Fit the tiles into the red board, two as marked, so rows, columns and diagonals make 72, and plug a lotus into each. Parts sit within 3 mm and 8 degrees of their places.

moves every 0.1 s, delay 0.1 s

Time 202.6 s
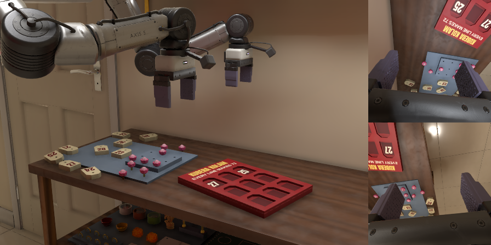C515 R494553494500600500446500416094e428514447 L543557584500600500446500416094e471538611

hold
R494501507499496500500 L495501507500498500500
R485502517498490500500 L486503518500495500500
R477504526498485501500 L476505531500492500500e474504522
R473505531498483501500 L470506540500490500500e469499539
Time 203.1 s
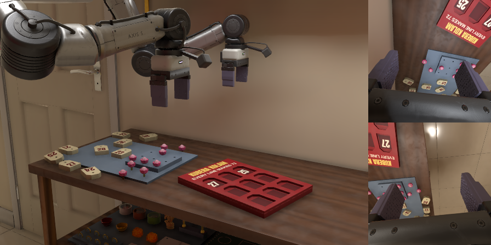C515 R488553500500600498458498409094e427515448 L537558591500600500452500412094e464539616

R472505533497482500500 L469506544500489500500e467491552
R471505533497481500500 L468506545500488500500e466484556
R471504533497481500500 L467506544500488500500e464478556
R472504533497482500500 L467506545500488500500e464472554
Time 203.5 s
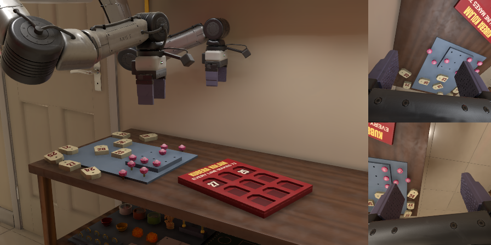C515 R475556513501600493485493401094e427518451 L524561606500600500466500406094e451535635

R509499495501505500500 L502499503500500500500
hold
hold
R500501504501500500500
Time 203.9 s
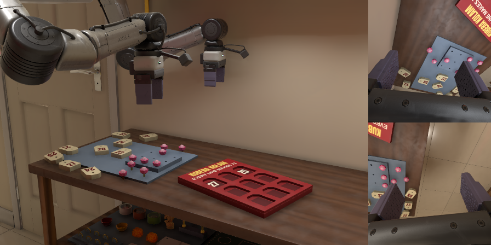C515 R477555512501600493481494402094e427518451 L525560606500600499466499406094e451535635

hold
Le499503495
R501500502 Le497507488
Le497509484
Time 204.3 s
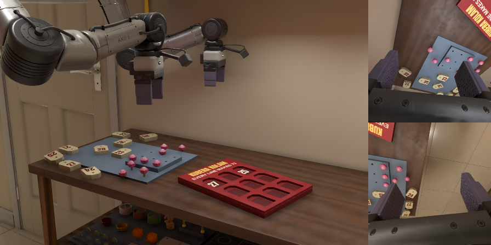C515 R477555513501600494481494402094e427518451 L525560607500600500466500406094e451536635

Le497508484
hold
hold
hold
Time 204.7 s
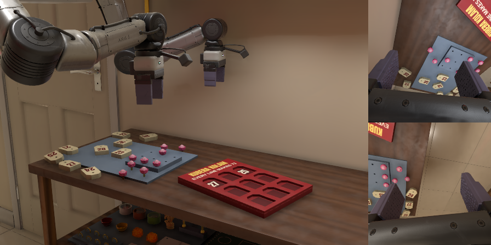C515 R477555512501600494481494402094e427518451 L525560607500600500466500406094e450539629

hold
R500501500 L500501500
R500505500e500505500 L500505500e500505500
R500512500e500512500 L500512500e500513500
R500519500e500519500 L500519500e500519500
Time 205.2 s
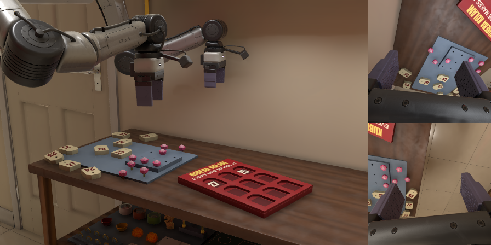C515 R478558512501600494481494402094e427520451 L525563607500600500466500406094e450541629

R500524500e499522501 L500524500e499521500
R500525500e499522501 L500525500e498521500
R500522500e500520500 L500522500e499520500
R500520500e500520500 L500520500e500520500
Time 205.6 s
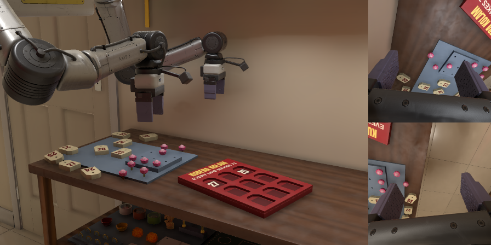C515 R477568512501600494481494402094e426527451 L525572607500600500466500406094e450548629

R500519500e500520500 L500519500e500520500
R500519500e500520500 L500520500e500520500
R500520500e500520500 L500520500e500520500
R500520500e500520500 L500520500e500520500
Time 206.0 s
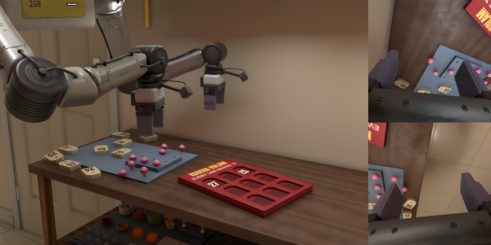C515 R477576512501600494481494402094e426536451 L525581607500600500466500406094e450557629

R500519500e500520500 L500519500e500520500
R500516500e501519499 L500516500e501520500
R500510500e502514499 L500509500e502516500
hold
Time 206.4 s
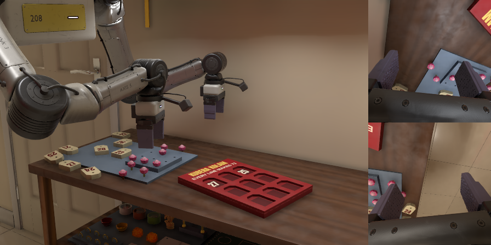C515 R477584512501600494481494402094e427545451 L525589607500600500466500406094e450566629

hold
hold
hold
hold
L486504501e487496514
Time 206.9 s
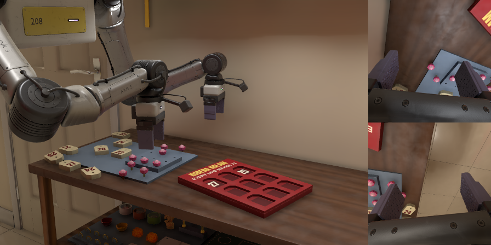C515 R477584512501600494481494402094e427546451 L525589607500600500466500406094e450567629

L470508502e474490529
L456511503e464484538
L449513502e457483534
L447513502e450487521
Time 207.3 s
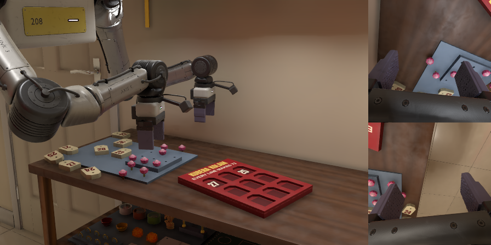C515 R477584512501600494481494402094e427547451 L511592607500600500466500406094e435561642

L448513501
L457510501
L468507502
L484504502
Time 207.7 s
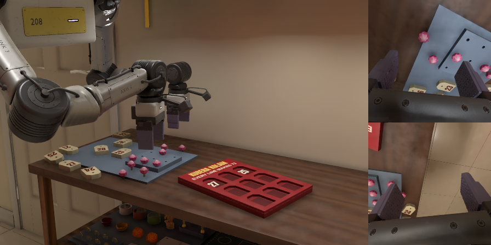C515 R477584512501600494481494402094e427547451 L492597607500600500466500406094e419558645

L495502500
hold
hold
hold
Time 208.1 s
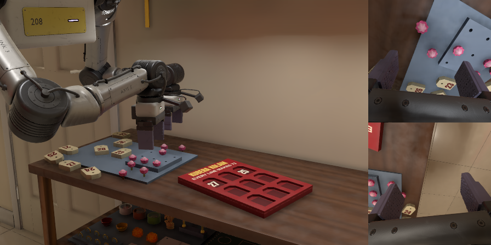C515 R478584512501600494481494402094e427547451 L487598608500600500466500406094e415557645

B500500503
B500500509
B500500517
B500500524
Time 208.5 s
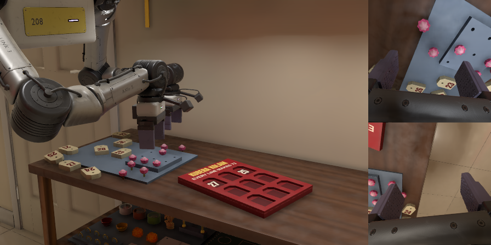C515 R478584514501600494483494402094e428547451 L486598609500600500467500406094e414557645

B500500530
B500500535
B500500542
B500500548
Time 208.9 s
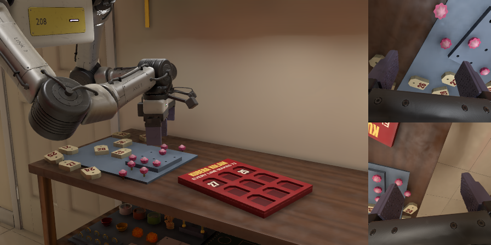C515 R481584522502600494492494400094e436547454 L480598618500600500477500403094e405557646

B500500553
B500500558
B500500563
B500500567
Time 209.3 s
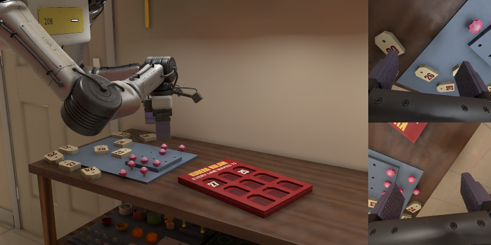C515 R484584537503600494509494401094e451547462 L467598631500600500493500400094e389557647

B500500571
B500500574
B500500577
B500500580
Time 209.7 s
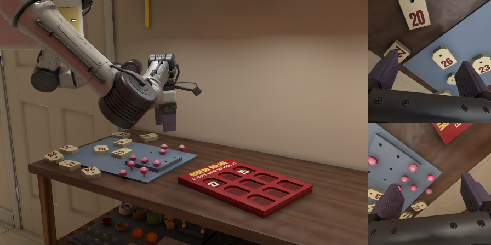C515 R484584556504600495531494405094e468547476 L447598645500600500515500401094e368557643

B500500582
B500500583
B500500583
B500500583
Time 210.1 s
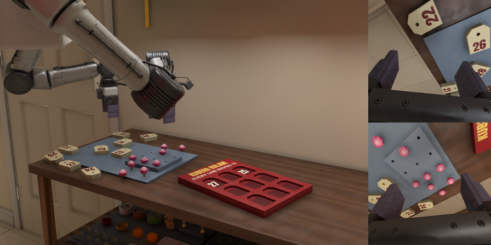C515 R479584578505600496553494416094e483547496 L421598654500600500540500408094e345557633

B500500584
B500500583
B500500581
B500500579
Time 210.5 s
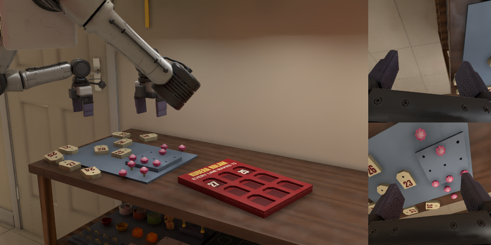C515 R467584601506600498575494434094e495547526 L390598657500600500564500423094e321557613

B500500577
B500500574
B500500570
B500500566
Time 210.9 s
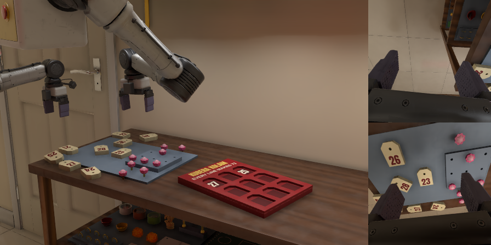C515 R455584614506600499587494451094e497547544 L368598654500600500578500438094e311557599

B500500561
B500500557
B500500552
B500500546
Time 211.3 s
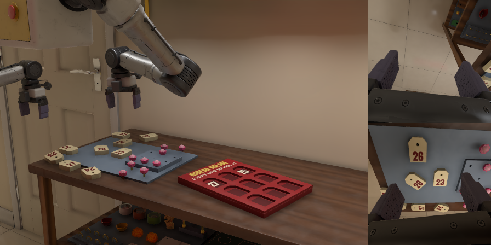C515 R442584624506600500594494467094e496547563 L349598647500600500588500453094e303557582

B500500540
B500500534
B500500528
B500500522
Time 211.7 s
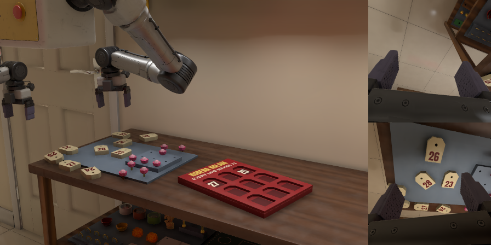C515 R432584629506600501598494480094e493547578 L337598640500600500593500464094e299557568

B500500515
B500500508
hold
hold
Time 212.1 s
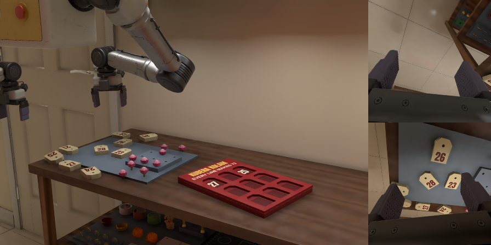C515 R430584630506600501598494483094e492547581 L334598638500600500595500467094e298557565

R505512500500505501466
R509524499500511502500
R512531498500515502500
R514534499500517502500
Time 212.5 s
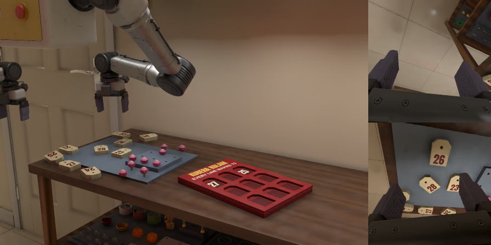C515 R433593630504600500595496469080e492550576 L334598638500600500594500467094e298557565

R515536500500517502500
R514535499500516502500
R512531499500512502500
R510524499500508502500
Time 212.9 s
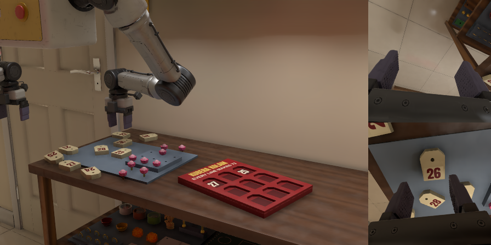C515 R439608630501600499585499448060e492556568 L334598638500600500594500467094e298557565

R506513500
R502504500501501500500
hold
hold
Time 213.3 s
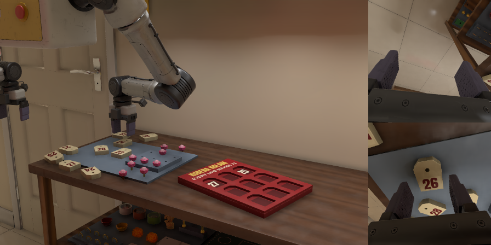C515 R441611630500600500583500445060e492557566 L334598638500600500594500467094e298557565

hold
hold
R499500501
hold
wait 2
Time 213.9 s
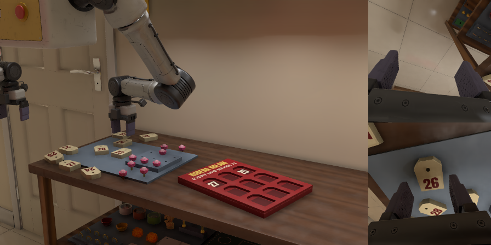C515 R440611630500600500584500445060e491557566 L334598638500600500594500467094e298557565

R500509500e500499502
R500518500
R501520500
R500516499500500500479
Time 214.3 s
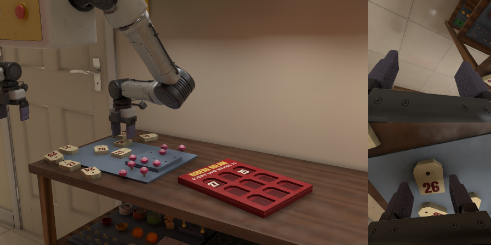C515 R440615630500600500584500445060e491557567 L334598638500600500594500467094e298557565

R500510500
R500505500
hold
hold
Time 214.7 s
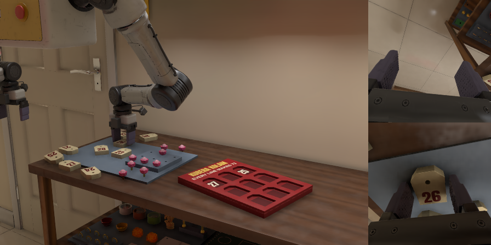C515 R440620630500600500584500445058e489558566 L334598638500600500594500467094e298557565

hold
hold
hold
hold
R501485500500498500500
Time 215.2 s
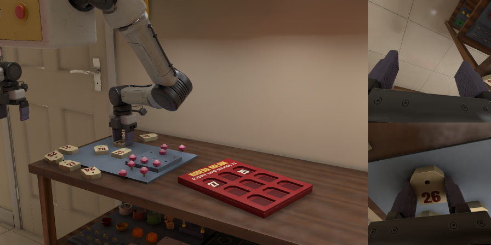C515 R440620630500600500584500445047e489558566 L334598638500600500594500467094e298557565

R504471497500496500500
R515465489500492500500
R527468479499488500500
R537480471499486500500e541483476
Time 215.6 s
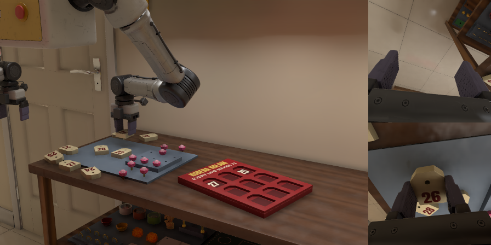C515 R445608627500600500588500453047e495555565 L334598638500600500594500467094e298557565

R542493467500486500500e541483468
R544499465500486500500e538483463
R544500465499486500500e535481462
R544500465499486500500e532478462
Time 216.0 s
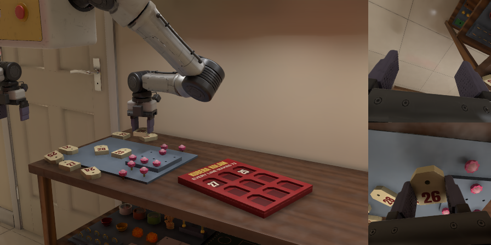C515 R463605612500600500596500473047e513548552 L334598638500600500594500467094e298557565

R544500466500486500500e530476461
R544500465500486500500
R544500465500486500500
R544500466500487500500
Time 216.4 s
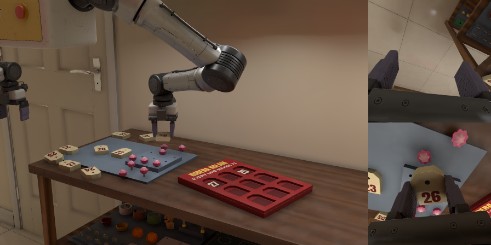C515 R483605597500600500600500494047e526538535 L334598638500600500594500467094e298557565

R543501466500487500500
R543501465500486500500
R544500465500486500500
R544500466499486500500
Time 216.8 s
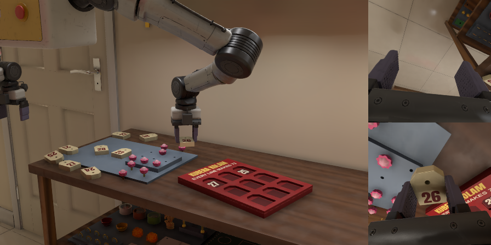C515 R502605583500600500599500515047e534526518 L334598638500600500594500467094e298557565

R544500466499486499500
R544500466500486499500
R544500465500486500500
R544499465500486500500
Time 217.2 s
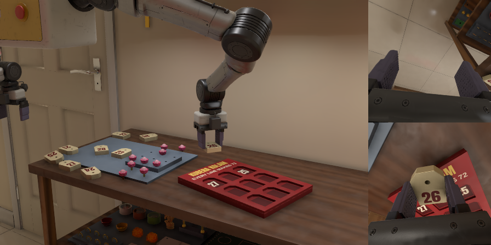C515 R524605566500600500592500538047e537511501 L334598638500600500594500467094e298557565

R544500466500486500500
R544501466500486500500
R544502466500486500500
R542507467500486499500
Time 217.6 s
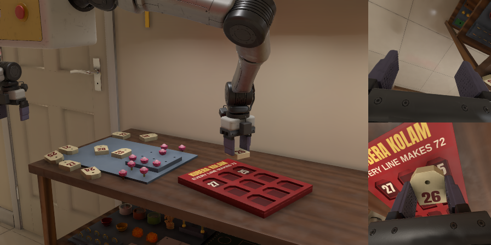C515 R542605553500600500584500555047e537504494 L334598638500600500594500467094e298557565

R539514469500487499500
R530517476500490500500e501502503
R521516484500494500500
R511510493
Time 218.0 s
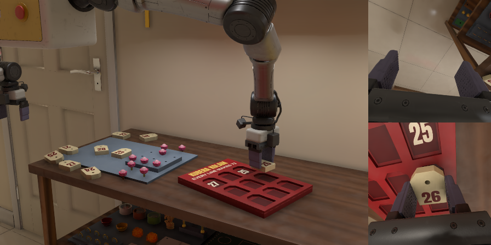C515 R557611541500600500574500568047e536502492 L334598638500600500594500467094e298557565

hold
hold
hold
hold
hold
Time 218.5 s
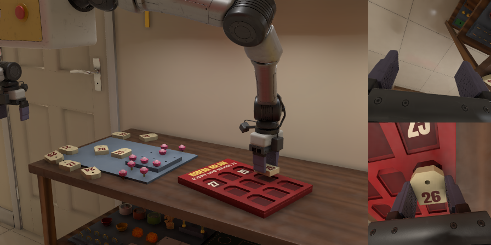C515 R559613540500600500573500569047e537503493 L334598638500600500594500467094e298557565

R500507499500499500500
R500513499
R500514500
R500510500500500500510
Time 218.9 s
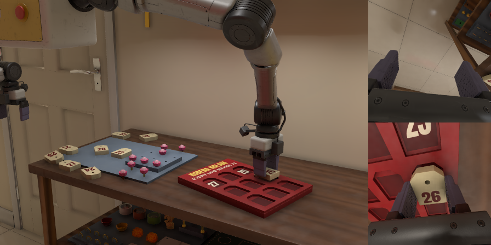C515 R559617540500600500572500569047e536506495 L334598638500600500594500467094e298557565

R500506500500500499508
hold
R500501500500500500500
hold
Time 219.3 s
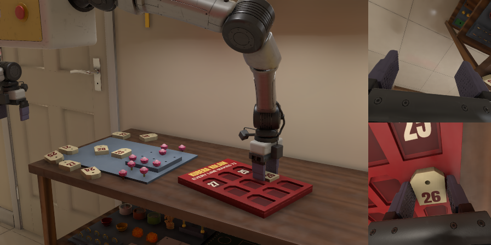C515 R559619540501600500572499569055e536507495 L334598638500600500594500467094e298557565

R500500500
hold
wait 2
R499486500
R495473501500500500505
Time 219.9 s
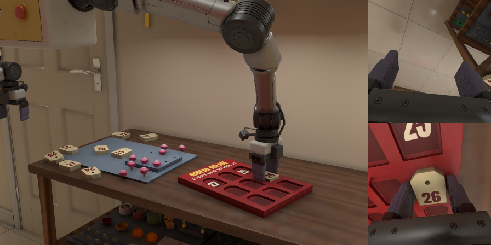C515 R558618540501600500572500569055e536507495 L334598638500600500594500467094e298557565

R483468505501500500500
R467472510502500499500
R455483514
R450494516501500500500
